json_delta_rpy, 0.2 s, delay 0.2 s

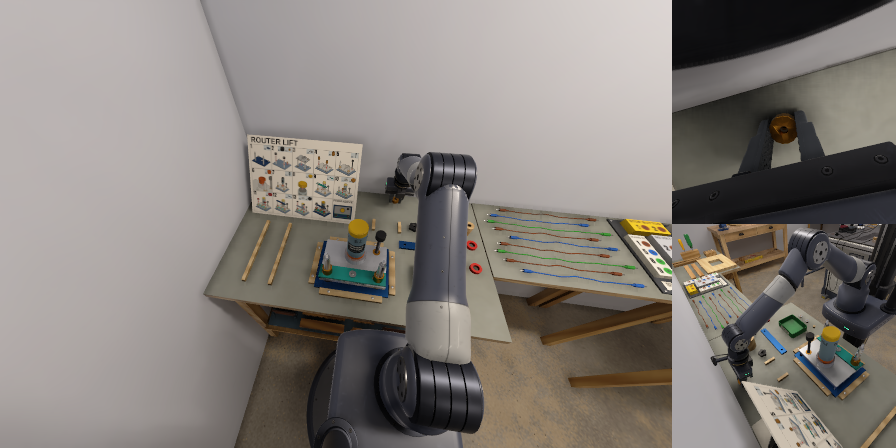R 716 14 16, 21 0 -98, 1 -100 0, 26. Base. Head 9 52. Camera 16 165 707, 61 9 -79, 15 -99 0

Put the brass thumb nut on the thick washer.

{"arm": {"position": {"x": -20.8, "y": 2.5, "z": 39.4}, "grip": 0.00}}
